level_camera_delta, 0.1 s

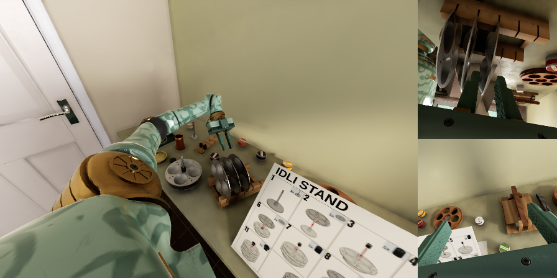R 454 82 -157, 63 50 60, 69 -1 -72, 110. L 80 367 477, 30 70 -64, 91 -1 41, 23. Base. Head 59 34. Camera 537, 0 56 83, 100 0 0

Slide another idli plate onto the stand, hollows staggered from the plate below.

R500500500 L500500500500500499500 B500500500 E500500
